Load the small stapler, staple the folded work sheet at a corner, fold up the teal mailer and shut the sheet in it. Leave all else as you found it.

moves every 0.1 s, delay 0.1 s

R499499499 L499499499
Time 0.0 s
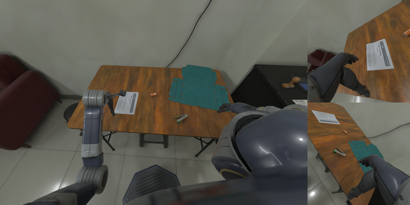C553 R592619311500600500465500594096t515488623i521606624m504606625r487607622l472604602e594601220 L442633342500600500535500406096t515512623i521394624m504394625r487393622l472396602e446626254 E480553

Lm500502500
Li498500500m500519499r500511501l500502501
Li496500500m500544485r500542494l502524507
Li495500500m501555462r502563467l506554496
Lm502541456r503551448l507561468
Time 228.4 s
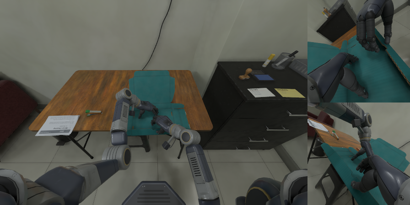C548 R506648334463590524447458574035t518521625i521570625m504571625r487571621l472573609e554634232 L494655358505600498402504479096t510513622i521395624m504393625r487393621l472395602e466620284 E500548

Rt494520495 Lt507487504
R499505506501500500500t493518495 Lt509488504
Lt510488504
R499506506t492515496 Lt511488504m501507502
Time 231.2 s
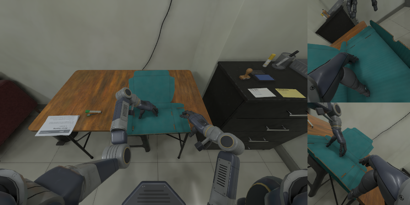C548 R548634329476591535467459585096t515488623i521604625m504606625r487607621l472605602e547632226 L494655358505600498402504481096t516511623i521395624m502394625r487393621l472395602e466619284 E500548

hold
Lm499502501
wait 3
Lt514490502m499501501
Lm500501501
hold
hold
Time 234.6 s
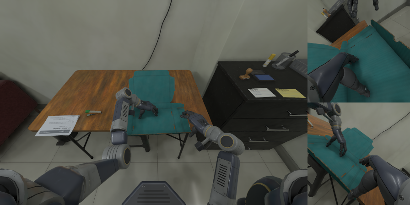C548 R548635329476591535467459585096t515488623i521604625m504606625r487607621l472605602e547632226 L494655358504600498402504480096t516512623i521395624m504394625r487393621l472395602e467619284 E500548

hold
hold
Lt509492502
hold
Lm501500501
Lt508492502
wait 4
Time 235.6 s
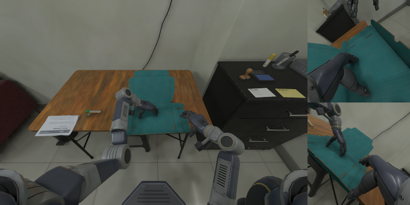C548 R548635329476591535467459585096t515488623i521604625m504606625r487607621l472605602e547632226 L494655358504600498402504480096t516512623i521395624m504394625r487393621l472395602e467619284 E500548

hold
Lt508491503
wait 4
Lm501499501
Lt507492502
hold
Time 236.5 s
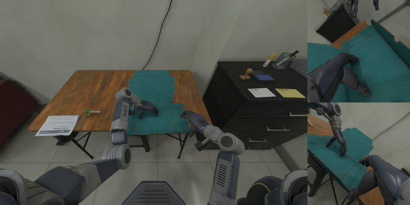C548 R548635329476591535467459585096t515488623i521604625m504606625r487607621l472605602e547632226 L494655358504600498402504480096t516512623i521395624m504394625r487393621l472395602e467619283 E500548

hold
hold
hold
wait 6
R499500494500501500500 L500508493
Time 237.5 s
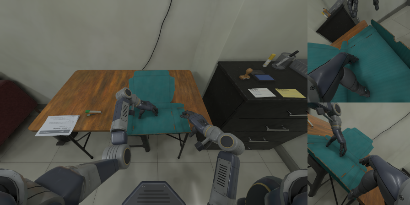C548 R548635329476591535467459585096t515488623i521604625m504606625r487607621l472605602e547632226 L494655358504600498402504479096t515512623i521395624m504394625r487393621l472395602e467619283 E500548

R499500490500502500500e488495489 L500500492t507492502
R499500492 L499494487498501499500
R499499496500501500500 L496490481499502499500t504496501m501502501
L494493473500503500500t497503500m500501500
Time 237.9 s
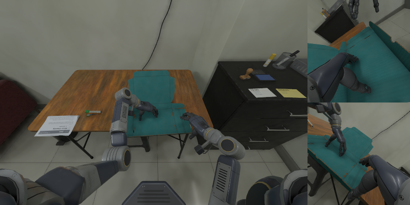C548 R548635325477591535469459586096t515488623i521604625m504606625r487607621l472605602e543631221 L493653352504600496402503481096t522505625i521395624m505393626r487393621l472395602e466621280 E500548

L492499467500504500500t494506499
L491501465500504499500t494506498m499500499
L491501465499504500500
L492502467499504500500
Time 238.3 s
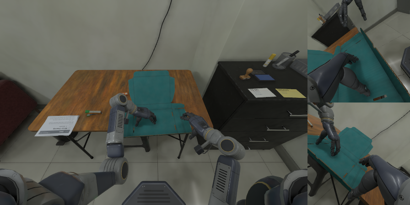C548 R548635325477591535469459586096t515488623i521604625m504606625r487607621l472605602e543631222 L490653340504600496401504486096t516511623i521395624m504394626r487393621l472395602e464626272 E500548

L494502471500503500500e497508479
L496501478500503500500
L497500485499503500500
L498500489499502500500
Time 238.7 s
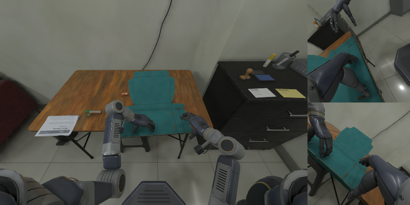C548 R548635326477591535469459586096t515488623i521604625m504606625r487607621l472605602e543631222 L487653328504600495400504492096t515512623i521395624m504393625r487393621l472395602e462630262 E500548

L499501489500502500500
R500500499 L499500489500502500500
L498500490500502500500
L499500493
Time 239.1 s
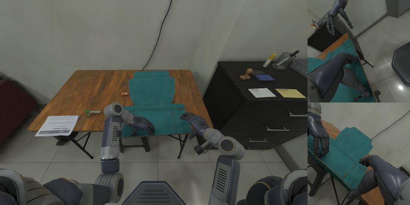C548 R548635326477591535469459586096t515488623i521604625m504606625r487607621l472605602e543631222 L486653324504600495400504495096t515512623i521395624m504393625r487393621l472395602e461631259 E500548

hold
hold
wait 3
R500500498 Li501499500
R500500497
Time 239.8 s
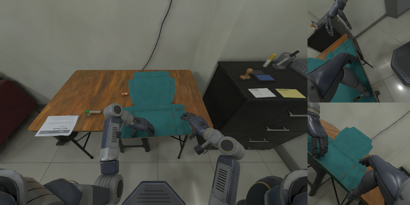C548 R548635325477591535469459586096t515488623i521604625m504606625r487607621l472605602e543630221 L486653323504600495400504495096t515512623i521395624m504393625r487393621l472395602e461631258 E500548

hold
hold
hold
hold
hold
Li499500500
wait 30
L510500501
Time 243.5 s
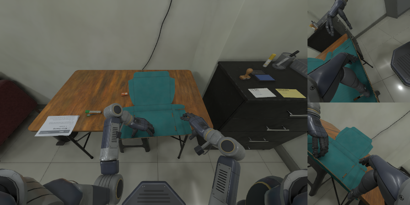C548 R548635325477591535469459586096t515488623i521604625m504606625r487607621l472605602e543630221 L486653323504600495400504495096t515512623i521394624m504393625r487393621l472395602e461631258 E500548

L521500503
L525499503
L524499501
L523499500
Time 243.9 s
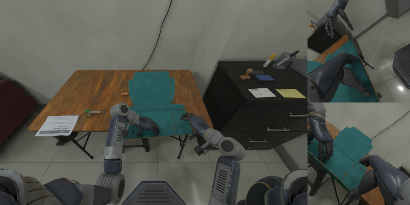C548 R548635325477591535469459586096t515488623i521604625m504606625r487607621l472605602e543630221 L495653324504600495400504495096t515512623i521394624m504393625r487393621l472395602e462631259 E500548

L523500499
L519500498
L514499497
L507499495
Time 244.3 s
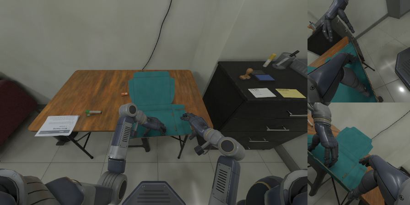C548 R548635325477591535469459586096t515488623i521604625m504606625r487607621l472605602e543630221 L505653324504600495400503495096t515512623i520394624m504393625r487393621l472395602e464631259 E500548

L502499493i501500500
hold
L500500497
hold
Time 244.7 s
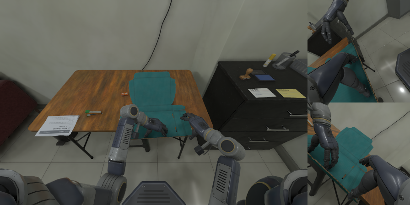C548 R548635325477591535469459586096t515488623i521604625m504606625r487607621l472605602e543630221 L506653322504600495400504495096t515512623i521394624m504393625r487393621l472395602e463631258 E500548

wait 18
Li500501500
hold
Li500501500
Li500502500
Li500503501
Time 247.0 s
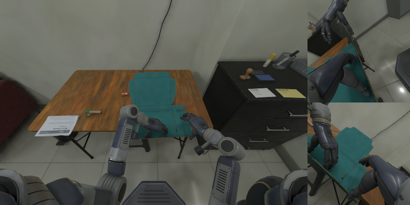C548 R548635325477591535469459586096t515488623i521604625m504606625r487607621l472605602e543630221 L505653322504600495400504495096t515512623i521396624m504393625r487393621l472395602e463631258 E500548

Li500502501
Li500499500
hold
Li500498499
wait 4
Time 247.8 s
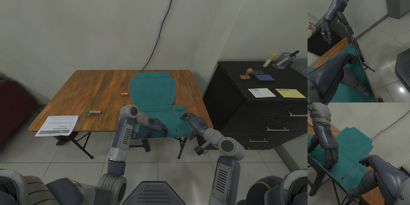C548 R548635325477591535469459586096t515488623i521604625m504606625r487607621l472605602e543630221 L505653322504600495400504495096t515512623i521395624m504393625r487393621l472395602e463631258 E500548

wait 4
L495499512500498500500
L489498525500495500500
L487497531500494500500
L487497532500494500500
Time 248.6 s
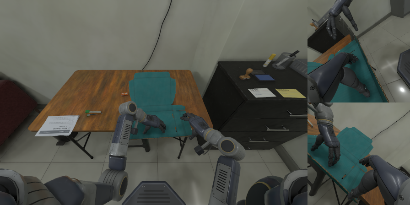C548 R548635325477591535469459586096t515488623i521604625m504606625r487607621l472605602e543630221 L502653331504600495401504489096t515512623i521395624m504393625r487393621l472395602e465629264 E500548

L487497532500494500500
L487497532501494500500e506489523
L487498531501494500500
L489499528501495500500
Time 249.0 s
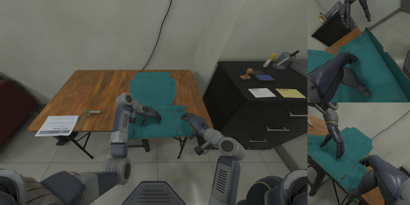C548 R548635325477591535469459586096t515488623i521604625m504606625r487607621l472605602e543630221 L496652346505600495402504480096t515512623i521395624m504393625r487393621l472395602e467624274 E500548

L493502522501497500500
L497506515
L499509507500499500500
L500509501
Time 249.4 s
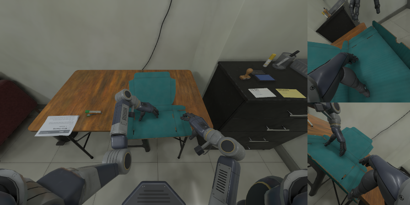C548 R548635325477591535469459586096t515488623i521604625m504606625r487607621l472605602e543630221 L494655353505600495403504477096t515512623i521395624m504393625r487393621l472395602e467621279 E500548

L499509499
L499511499
L499512498
hold
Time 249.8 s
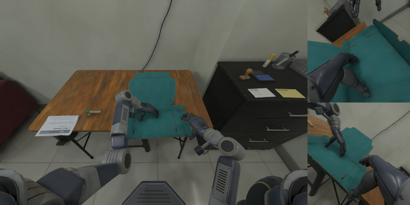C548 R548635325477591535469459586096t515488623i521604625m504606625r487607621l472605602e543630222 L495656354505600497403505477096t516514622i521395624m505394625r487393621l472395602e467622280 E500548

Lt499498501
Lm498499501
Lt499497501
hold
Lt499497500
Lt498499500m498499501
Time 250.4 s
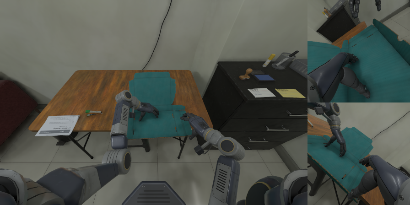C548 R548635325477591535469459586096t515488623i521604625m504606625r487607621l472605602e543630222 L495655354505600497403505477096t516514622i521395624m505394625r487393621l472395602e467622280 E500548

Lt498500499
Lt498502499
hold
Lt498503499m498498501
hold
Lm497498501
Lt497502499m497497501
R500502501
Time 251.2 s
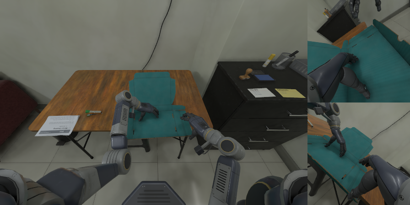C548 R548635325477591535469459586096t515488623i521604625m504606625r487607621l472605602e543630222 L495655354506600497403505477096t515514621i521395624m504395625r487393621l472395602e467622280 E500548

R502514503500498500500
R505526507500496500500
R505528514500497500500 L498512499498500502500m498496501
R502522520500498499500
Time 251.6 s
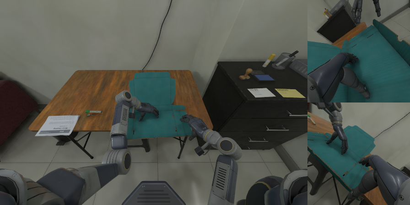C548 R549642328476591534466459585096t515488623i521604625m504606625r487607621l472605602e543631223 L495655354506600497403506477096t515514621i521395624m504395626r487393621l472395602e467622280 E500548

R499508526500502499500
R497495531500508500500 Lm498496500
R491489531500512500500
R483488528500513500500t500501500 Lm498496500
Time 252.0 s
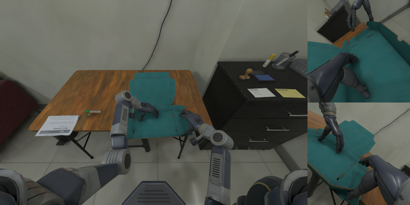C548 R548644341479591536474460588096t515487623i521604625m504606625r487607621l472605602e550633230 L495655354506600497403505477096t515515621i521395624m504393626r487393621l472395602e467622280 E500548

R475490521500513500500 Lm498497500
R469494513500514500500
R467500500500515500500t501501501 Lt497501499
R469504489500515500500
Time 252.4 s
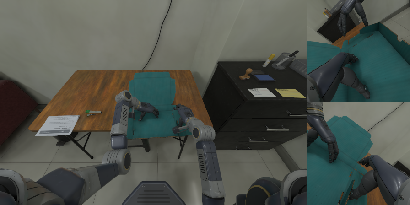C548 R535641346488591539493460591096t514488623i521604625m504606625r487607621l472605602e553633231 L495655354506600497403505477096t515515621i521395624m504393625r487393621l472395602e467622280 E500548

R477506482501513500500
R487507482501511500500
R500502498500502500500 Lm499498500
R513494516499493500500
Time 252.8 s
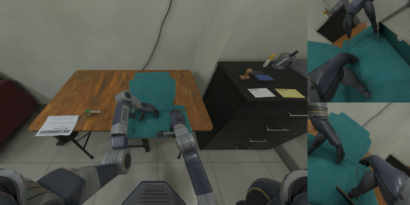C548 R529643340493591541506459591096t515489623i521604625m504606625r487607621l472605602e552632224 L495656354506600497403505477096t515514621i521395624m503392625r487393621l472395602e467622280 E500548

R523486521499489500500
R526480517499488500500t500499500 Lm499499501
R527480515496490498500 L498511498
R527485514490492496500
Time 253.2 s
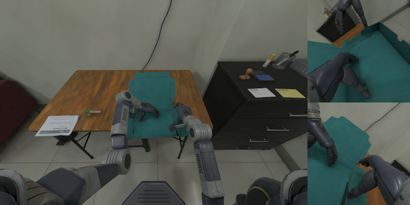C548 R540636349487592536489462592096t515488623i521604625m504606625r487607621l472605602e556634238 L495656354506600497403505477096t515514621i521395624m504393625r487393621l472395602e467622280 E500548

R526491514485494494500 Lm499499501
R525495515483496493500
R522497517483498493500e528486552
R518498518482498493500
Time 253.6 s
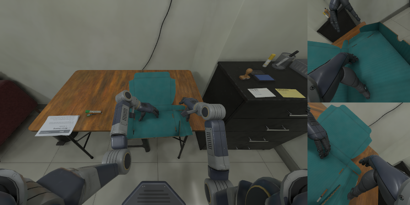C548 R551633354495599512480487597096t515488623i521604625m504606625r487607621l472605602e567631261 L495655354506600497403505477096t515515621i521395624m504393625r487393621l472395602e467622280 E500548

R514498520482498494500 Lt496501499m498499501
R508498522482498495500 Lm498500501
R503498525482499495500
R500498528482500495500 Lt496502499
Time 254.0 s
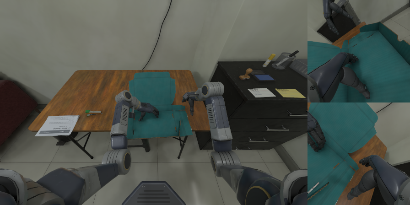C548 R556633361502599487477513597096t515488623i521604625m504606625r487607621l472605602e574622278 L495656354506600497403505477096t515515621i521395624m504393625r487393621l472395602e467622280 E500548

R497499528482500495500
R496500527482500495500
R497509521486500496500
R498521512490500498500
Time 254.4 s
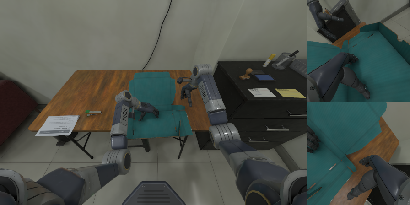C548 R555633373510590458479543588096t515488623i521604625m504606625r487607621l472605602e572601301 L495655354506600497403505477096t515515621i521395624m504393625r487393621l472395602e467622279 E500548

R500532501495500499500
R501535493499500499500
R500523482 Lt495501499
R498506473
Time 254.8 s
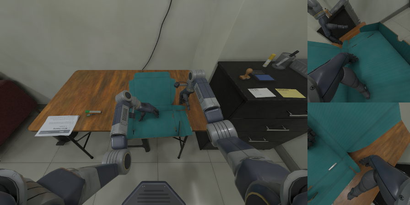C548 R555645370511588454480547586096t515488623i521604625m504606625r487607621l472605602e571606298 L495655354506600497403505477096t515515621i521395624m504393625r487393621l472395602e467622279 E500548

R495492470
R492484472 Lm499500501
R484483475
R477485479i501501500
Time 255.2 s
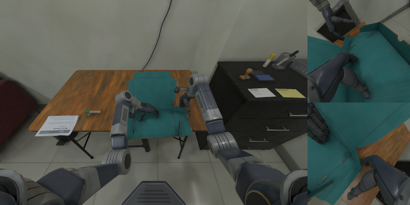C548 R551640358511589455480546586096t515488623i520605624m504606625r487607621l472605602e571613291 L495655354506600497403505477096t515515621i521395624m504393625r487393621l472395602e466622279 E500548

R471490485
R467495492
R465501500
R467506507
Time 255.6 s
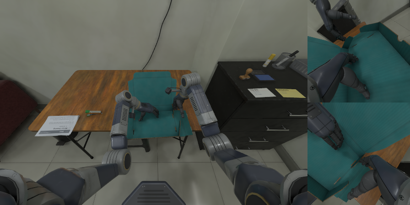C548 R538637354511588454480547586096t515488623i521606624m504606625r487607621l472605602e566614292 L495655354506600497403505477096t515515621i521395624m504393625r487393621l472395602e467622279 E500548

R473511512
R482512514
R499502504
R515491491 Lm499500502
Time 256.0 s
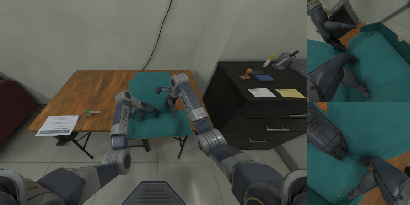C548 R530641358511588454480548586096t516488623i521606624m504606625r487607621l472605602e562611295 L495655354506600497403505477096t515515621i521395624m504393625r487393621l472395602e467622279 E500548

R524482487
R525477489e516499498
R524476494
R521477498 Lm499501501
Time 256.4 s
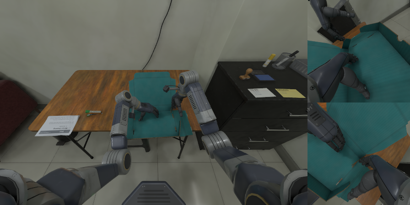C548 R540633353511588455480547586096t515488623i521606624m504606625r487607621l472605602e567613293 L495655354507600498403506477096t515515621i521395624m504393626r487393621l472395602e467622279 E500548

R512485499
R504495500
R500500500
hold
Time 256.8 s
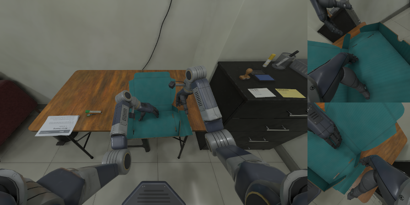C548 R545627352511588454480547586096t515488623i521606624m504606625r487607621l472605602e570611294 L495655354507600497403506477096t515515621i521395624m504393626r487393621l472395602e467622279 E500548

Lm498501500
hold
R499500501
R499500502
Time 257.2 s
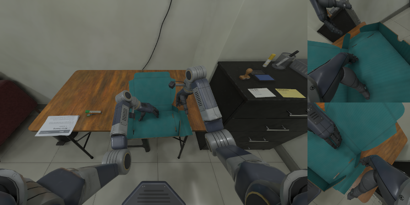C548 R545627352511588454480547586096t515488623i521606624m504606625r487607621l472605602e570611294 L495656354506600497403505477096t515515621i521395624m504393625r487393621l472395602e467622279 E500548

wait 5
Lm499501502
hold
hold
Lt496501499
hold
hold
hold
hold
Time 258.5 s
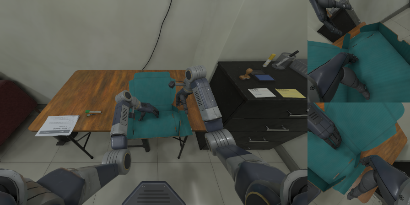C548 R545627353511588454480547586096t515488623i521606624m504606625r487607621l472605602e570610294 L495656354507600497403506477096t515515620i521395624m504394625r487393621l472395602e467622279 E500548

hold
hold
hold
Lm499502501
hold
hold
Lt497501499
hold
hold
hold
hold
hold
hold
Lm498502502
hold
hold
hold
hold
hold
hold
hold
hold
hold
hold
hold
hold
Lm499502501
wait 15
Lm498502501
hold
hold
hold
R504501498503503502500
R509502496507506505500
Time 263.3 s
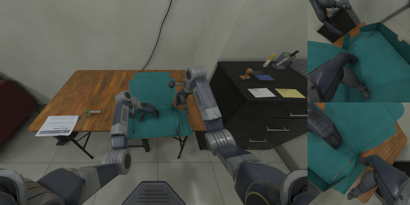C548 R545628353509589456481545587096t515488623i521606624m504606625r487607621l472605602e570611293 L495656354507600497403506477096t515515620i521395624m504393625r487393621l472395602e467622279 E500548

R513503494510507507500
R515503493512508508500 Lm499502502
R516503493513509509500
R516503493513510509500
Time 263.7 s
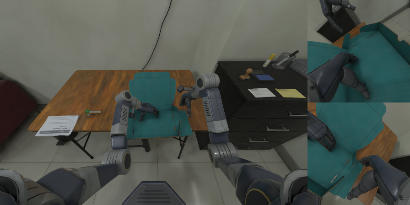C548 R551629350493596472488527596096t515488623i521606624m504606625r487607621l472605602e572620281 L495656354507600497403506477096t515515620i521395624m504394625r487393621l472395602e467622279 E500548

R516504493513510509500
R516505492513509509500
R516505492513509509500
R515504493513510509500
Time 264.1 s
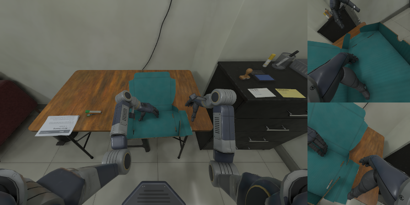C548 R558631348477597495500505600096t515488623i521606624m504606625r487607621l472605602e569629265 L495656354507600498403506477096t515515620i521395624m504394625r487393621l472395602e466622279 E500548

R515504493513510509500
R515505492513509508500
R515505492513509508500
R515505492514509509500
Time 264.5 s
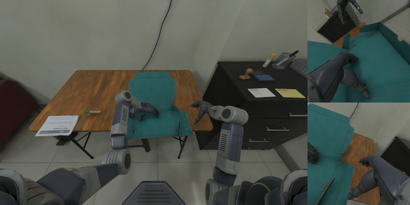C548 R564632346466593515513488598096t515488623i521606624m504606625r487607621l472605602e564633253 L495656354507600498403506477096t515515620i521395624m504394625r487393621l472395602e466622280 E500548

R515506492514509509500
R514506493513509509500
R514506493513509509500
R514507493513510509500
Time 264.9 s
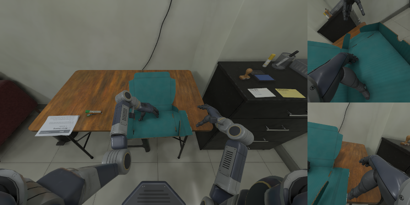C548 R570634343457581540529471591096t515488623i521606624m504606625r487607621l472605602e554634239 L495656354507600498403506477096t515515620i521395624m504394625r487393621l472395602e467622280 E500548

R514509493513510509500
R513512493513509509500
R511521494510507507500
R507530496507505505500
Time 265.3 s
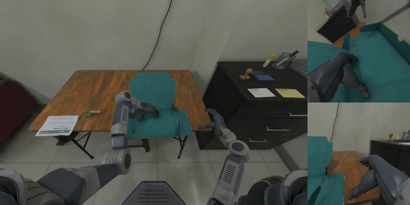C548 R576638341455565560546459579096t515488623i521606624m504606625r487607621l472605602e545632229 L495656354507600498403506477096t515515620i521395624m504393625r487393621l472395602e467622280 E500548

R502536498504503503500
R498536500
R492528500
R486519500
